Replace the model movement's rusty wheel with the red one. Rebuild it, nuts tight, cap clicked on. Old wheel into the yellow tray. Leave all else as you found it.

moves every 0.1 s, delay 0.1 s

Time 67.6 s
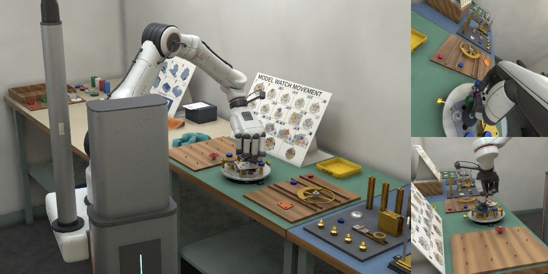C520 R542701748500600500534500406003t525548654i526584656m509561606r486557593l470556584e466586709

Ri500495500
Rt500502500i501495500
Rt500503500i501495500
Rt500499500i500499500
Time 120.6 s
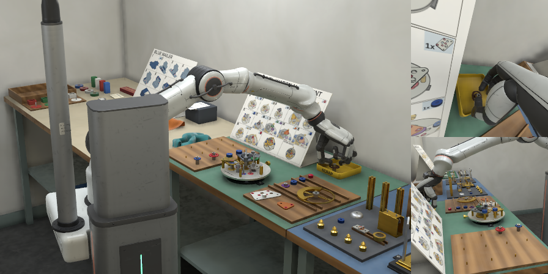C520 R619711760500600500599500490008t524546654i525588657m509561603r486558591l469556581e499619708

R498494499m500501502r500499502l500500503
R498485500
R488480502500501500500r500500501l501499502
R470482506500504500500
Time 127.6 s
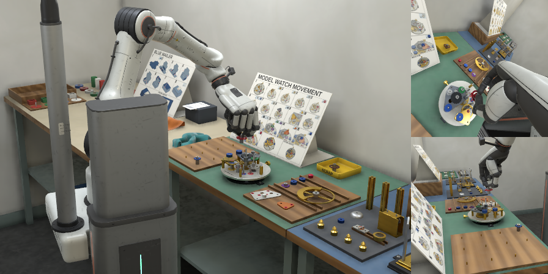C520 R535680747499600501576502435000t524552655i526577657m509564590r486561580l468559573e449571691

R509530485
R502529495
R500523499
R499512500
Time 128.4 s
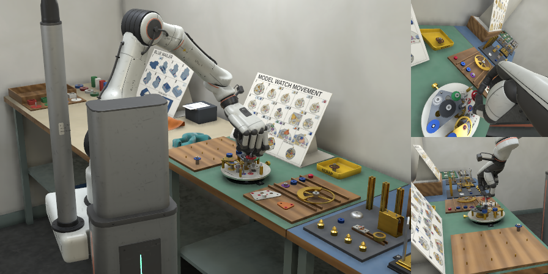C520 R539694741500600500576500435000t524552655i526577657m510564589r485561580l468560572e453573694

hold
R499499500
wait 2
R499500500
R500501500
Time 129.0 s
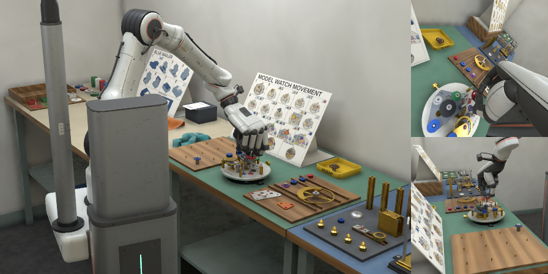C520 R539694741500600500576500435000t524552655i526578657m510564589r485561579l468560572e453573694

R500501500
R499501500
R499501500
R499502499
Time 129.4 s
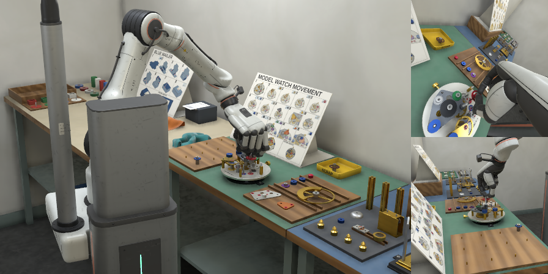C520 R539695741500600500576500435000t524552655i526578657m510564589r485561579l468560572e453573694

R499502499
R499502500
R499502500
hold
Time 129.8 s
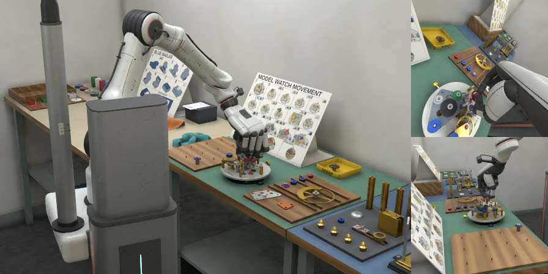C520 R539696741500600500576500435000t524552655i526578657m510564589r485561579l468560572e454574695

R499500499
R499500500
hold
hold
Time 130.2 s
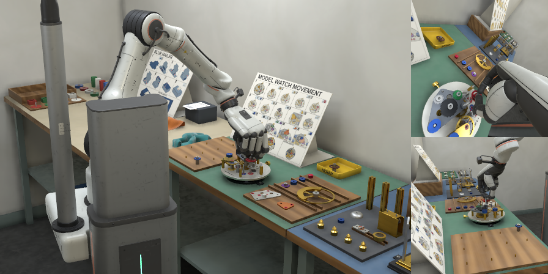C520 R539696741500600500576500435000t524552655i526577657m510564589r485561579l468560572e454574695

R499503499
R499507499
R499511500
R499513500
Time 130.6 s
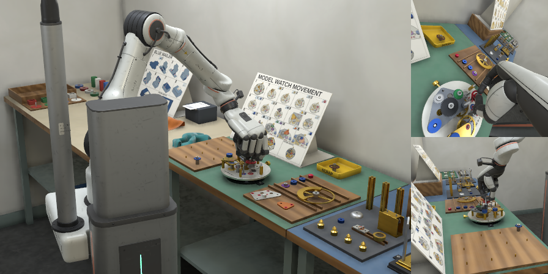C520 R539699741500600500576500435000t524552655i526578657m510564589r485561579l468560572e455575696

R498513500
R498511500
R499507500t502510496i502491496
R499502500t502510495i502490495
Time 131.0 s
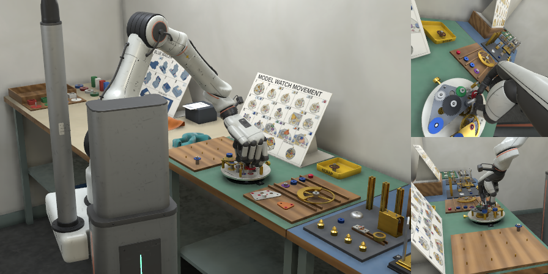C520 R539704741500600500576500435000t524553655i526578657m510564589r485561579l468560572e456576698

Rt502511494i502489494
hold
Rt502509496i502492496
Rt501503499i501497499
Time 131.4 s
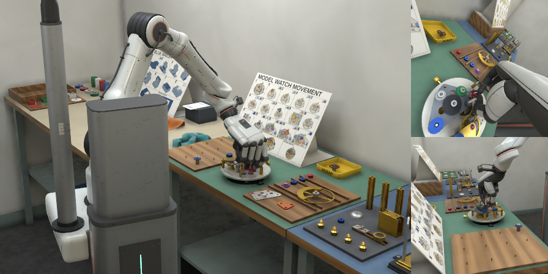C520 R539704741500600500576500435000t524553655i526578657m510564589r485561579l468560572e456576698

Rt500499500i500501500
Rt500498500
Rt500497500i500502500
Rt500497500i500503500
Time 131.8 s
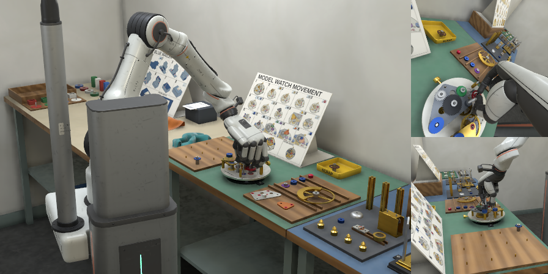C520 R539704741500600500576500435000t524551655i526579657m510564589r485561579l468560572e456576698

Rt500494500i499508500m500499503r500499502l500499502
Ri498509500m500499508l500500504
Ri499506500m500499508r500497508l501498505
Rm499500509r500498505l502497508
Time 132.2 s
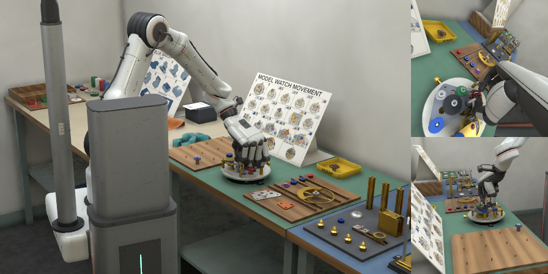C520 R539704741500600500576500435009t524546655i525588657m510563596r486560583l468559576e456576698

Ri500500499m499500508r500498509l501498505
Rm500500503r500499507l500500504
Rm500500503r500499506l501500502
Rm500500503l501500502
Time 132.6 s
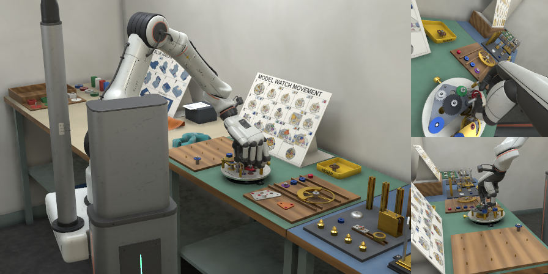C520 R539704741500600500576500435009t524545655i525588657m509563601r486557592l469557582e456576698

R499498500m500500503
R499491500m500500502r500500501l500499502
R499481500i500499500
R498470500m500500501l501499501
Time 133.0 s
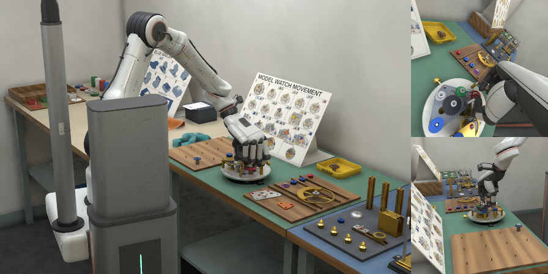C520 R539700741500600500576500435009t524545655i525588657m509562604r486557594l469556584e455575697

R495465502500502500500
R482473513500507500500
R467487524500511501500
R458501531500514501500
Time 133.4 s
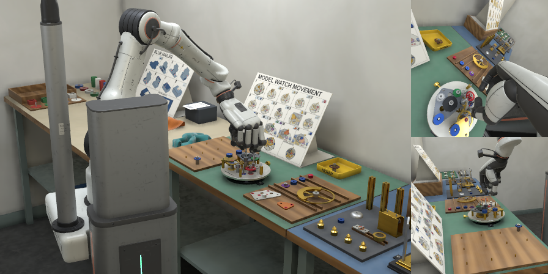C520 R531689747500600501569501428009t524545655i525588657m509562605r486557594l470555584e450573695

R455509532501516502500
R453512533501516502500
R453511534502516502500
R453511533502516502500
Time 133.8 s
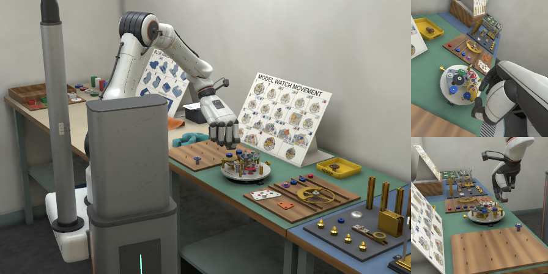C520 R512693762500600502550502413009t524545655i525588657m509562605r486557594l470555584e449577706

R454512532502515502500
R457513530502514502500
R464513525502512502500
R478515515501508502500
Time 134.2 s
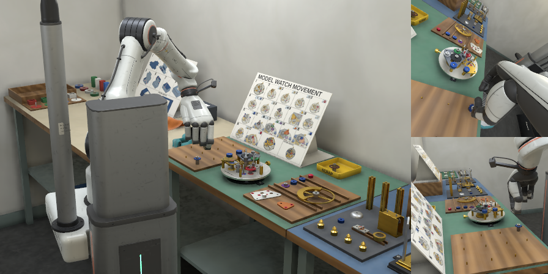C520 R494699775500600504530504405009t524545655i525588657m509562605r486557594l470555584e447583717

R491516505
R497511500
hold
hold
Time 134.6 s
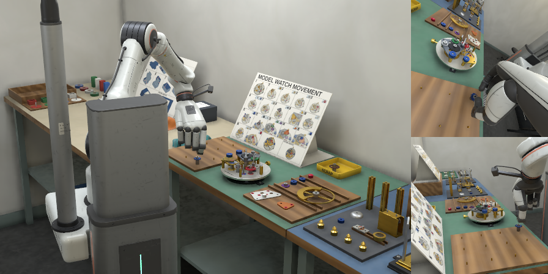C520 R491703776499600504528505404009t524545655i525588657m509562605r486557594l470555584e447586720

hold
R500500499
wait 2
R500500498
hold
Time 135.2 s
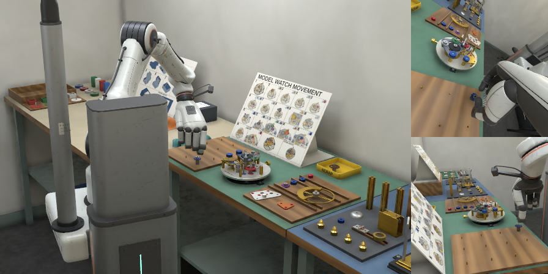C520 R491703776498600505528505404009t524545655i525588657m509562605r486557594l470555584e447586720

R500499499
hold
hold
R499505499
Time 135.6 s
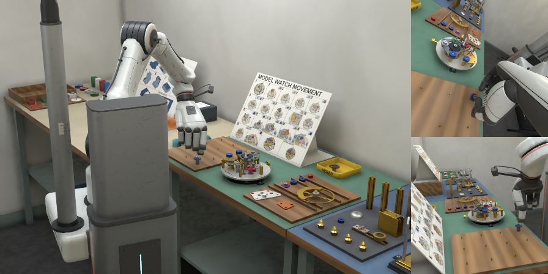C520 R491703776498600505528505404009t524545655i525588657m509562605r486557594l470555584e447586720

R499511498
R499513498501500500500
R500511499
R500506499
